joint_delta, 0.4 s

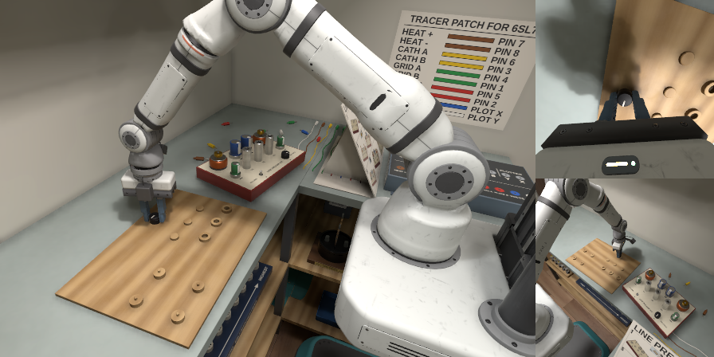R joints -6 50 93 0 37 75, 640 65 24, 0 0 -100, -93 -37 0, 26. Torso joints 521. Base. Camera 174 556 537, 29 -80 -52, -93 -37 6

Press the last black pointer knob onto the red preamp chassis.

R507470525500505481490 B500500500
